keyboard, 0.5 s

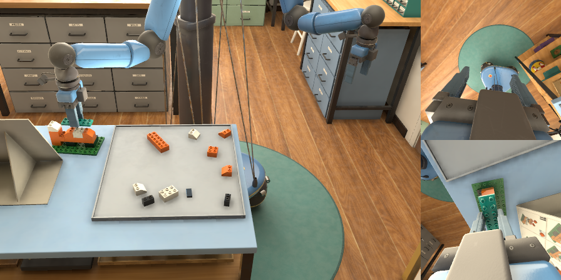R -415 732 1064, 0 100 0, -7 0 -100, 31. L 561 691 1330, 0 100 0, -74 0 -67, 94. Base. Camera 1698, 1 60 80, 100 -2 0

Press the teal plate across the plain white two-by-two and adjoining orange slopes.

R> d1 f14 x30
